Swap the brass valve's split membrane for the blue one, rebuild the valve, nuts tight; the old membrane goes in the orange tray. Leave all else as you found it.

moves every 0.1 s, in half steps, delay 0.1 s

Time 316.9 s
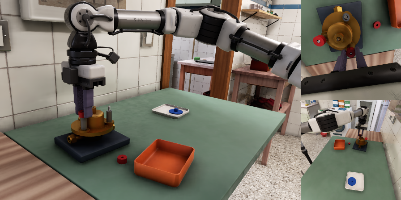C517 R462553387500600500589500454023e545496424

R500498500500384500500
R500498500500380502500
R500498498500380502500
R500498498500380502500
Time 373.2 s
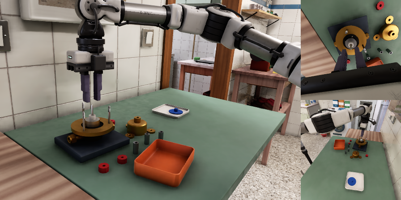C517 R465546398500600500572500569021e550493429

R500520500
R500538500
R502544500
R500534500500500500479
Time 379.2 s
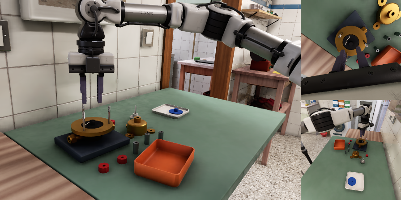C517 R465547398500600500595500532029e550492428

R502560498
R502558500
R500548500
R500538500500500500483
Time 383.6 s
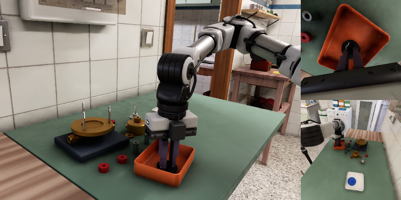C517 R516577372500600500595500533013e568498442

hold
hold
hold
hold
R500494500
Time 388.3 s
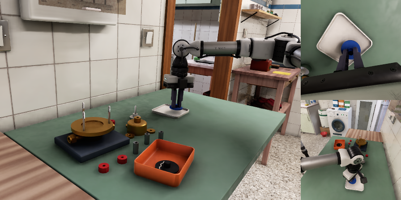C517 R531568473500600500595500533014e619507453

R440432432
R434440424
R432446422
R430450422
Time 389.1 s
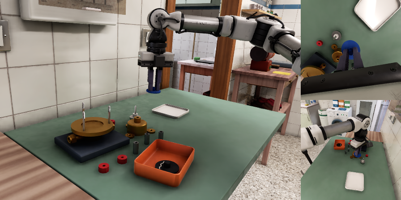C517 R504547442500600500594500533013e593495450

R427464418
R425468417
R425474415
R425480413
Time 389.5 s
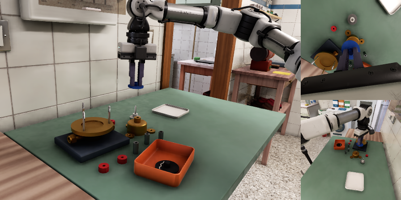C517 R489540425500600500594500533013e577491444

R425486413
R425496413
R427514416500500500500
R430534422
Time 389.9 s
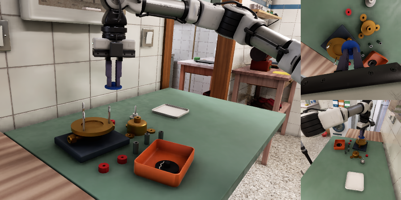C517 R474539408500600500594500533013e559490434

R446562439
R462584458
R483590479
R494576492
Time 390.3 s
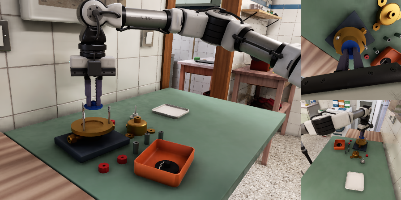C517 R465554398500600500594500533013e549497430

R500542500
R500516500
R500500500
hold
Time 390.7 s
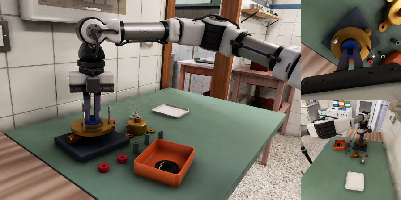C517 R465560398500600500594500533013e549500431

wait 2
R500504502
R500510504
R500518504
R500520502
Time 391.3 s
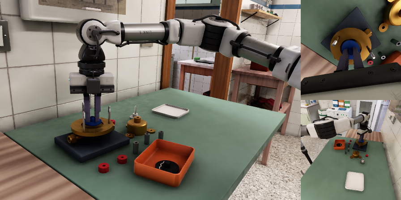C517 R465561399500600500594500533013e549501431

hold
R502506500
hold
hold
R500500500500500500515
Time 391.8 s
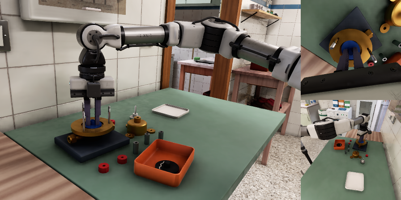C517 R465563399500600500595500533013e549502431

hold
hold
hold
hold
hold
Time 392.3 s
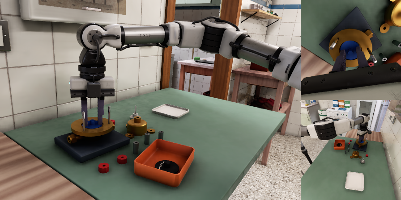C517 R465563399500600500595500533028e549501431

R500484500
R498452500500496500500
R507428514500494500493
R522426541500492500500
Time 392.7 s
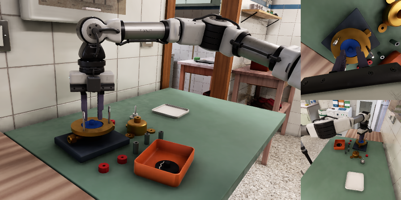C517 R465555399500600500594500535028e550498431

R538446570500492500500
R545472587500490500500e558494539
R551496595500490498500e564508544
R552510597500490498500
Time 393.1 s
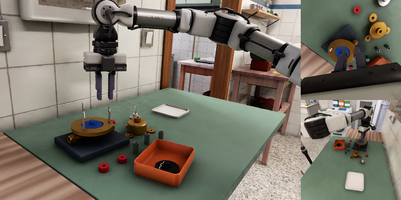C517 R474548415500600500591500541021e561496438

R554516597500492500500
R552522597500492500500
R551530595500490500500
R549538593500490500500
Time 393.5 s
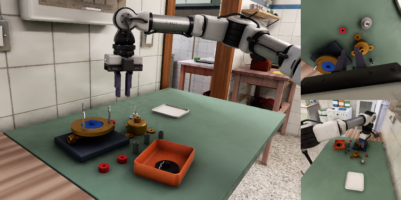C517 R485552435500600500588500547021e574498445

R543542579500490500500
R533544560500492500500
R520536535500492500500
R509520517
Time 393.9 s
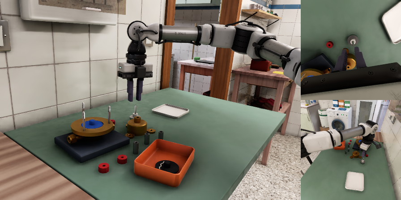C517 R492561448500600499586501552021e582503449

hold
hold
R500520498
R500538498
R500546498
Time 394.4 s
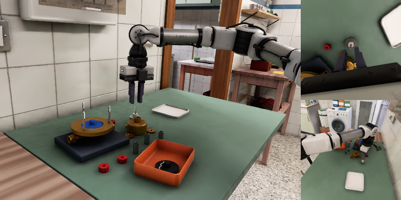C517 R492564448500600500585500553021e582505450

R500534500500500500479
R500522500
R500510500
R500504500
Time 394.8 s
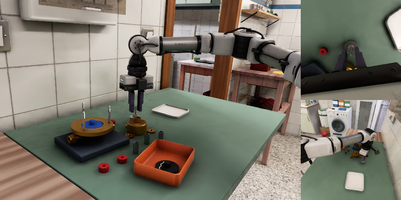C517 R492570448500600499585500552021e582508450

hold
hold
hold
hold
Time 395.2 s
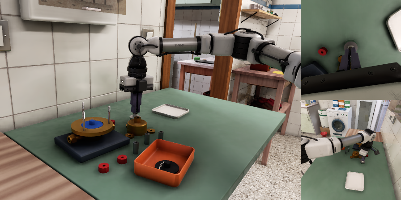C517 R492570448500600499585500552005e582508450

hold
R500474500500498500500
R498448496500496500500
R485430475502494500500
R473430450500492500500
R462436430500490500500
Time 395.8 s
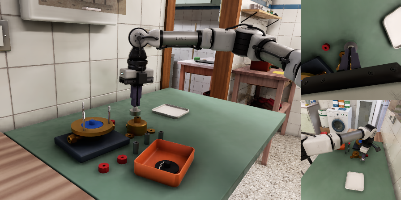C517 R491560445500600500583500555005e580502448

R458444423500490500500
R455452417500490500500
R453458415500492500500
R453462413500490500500
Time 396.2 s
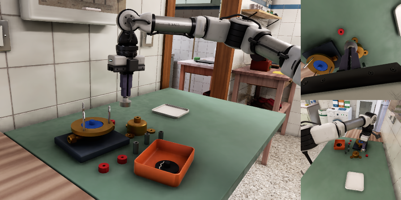C517 R482549429500600500579500561005e569497443

R453464413500490500500
R451468411500490500500
R451474411500492500500
R453490413500492500500
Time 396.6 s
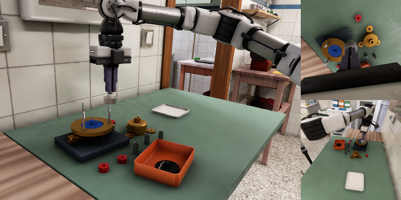C517 R472542411500600500575500566005e557493434

R459508421500492500500
R473536448500494500500
R489552479
R500542498
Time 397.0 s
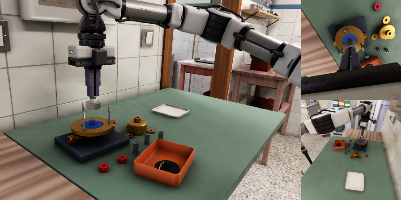C517 R465546398501600500572499569005e549496429

hold
R500500500
hold
hold
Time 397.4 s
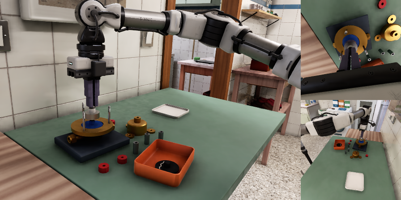C517 R465550398500600500572500569005e549497430

R500504502
R500510502
R500518502
R500524502
R500524500
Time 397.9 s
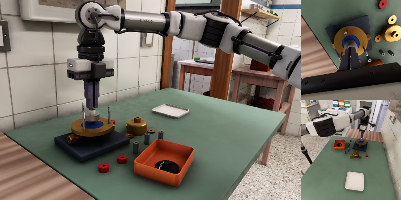C517 R465552398500600500572500569005e549498430

R500518500
R500510500
hold
hold
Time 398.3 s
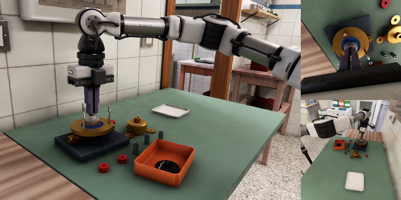C517 R465555399500600500572500569005e549499430

R502502500500500500517
hold
hold
R500502500
hold
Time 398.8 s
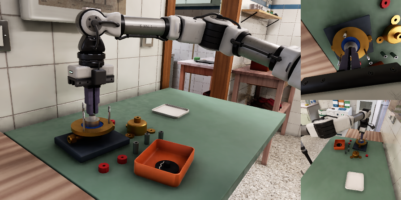C517 R465555399500600500572500569011e549499431

hold
R500484500500498500500
R500458500500496500500
R513444511500492500515
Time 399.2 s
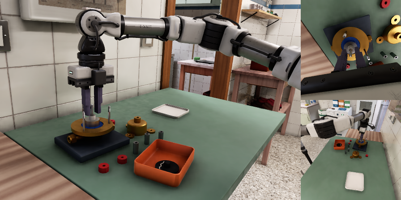C517 R465553399500600500572500570022e550498430

R538454532500490500500e541484526
R561478556500490500500
R572504564498490500500
R574524564500488500500
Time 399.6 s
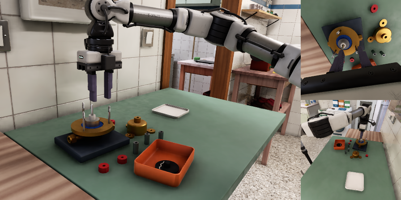C517 R474546406500600500567500574037e560496437

R573534560500488500500
R569542558500488500500
R567552556498488500500
R555556547500488500500
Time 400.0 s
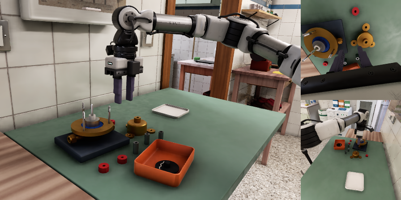C517 R488553418500600500560500580037e576500446

R538556532500490498500
R521544517500492498500
hold
hold
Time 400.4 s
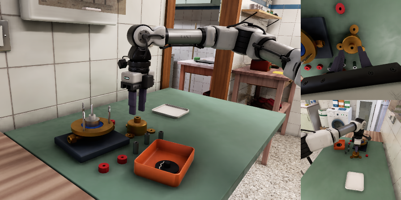C517 R495563424500600500555500583037e582504449

hold
hold
R500522500
R500540500500500500463
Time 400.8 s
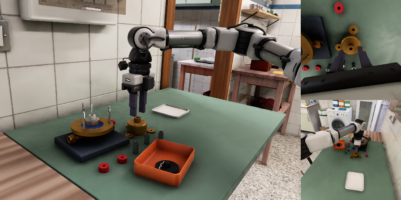C517 R495563424500600500555500583037e582504449

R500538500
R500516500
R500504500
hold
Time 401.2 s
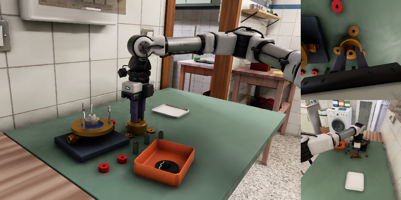C517 R495569424500600500555500584020e581507450

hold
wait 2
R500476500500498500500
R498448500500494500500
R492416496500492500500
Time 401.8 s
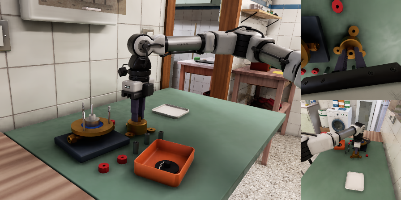C517 R495565424500600500554500584020e582504449

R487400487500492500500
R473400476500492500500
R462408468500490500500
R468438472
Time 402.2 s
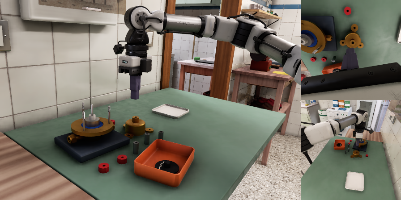C517 R490546420500600500548500588000e576496445

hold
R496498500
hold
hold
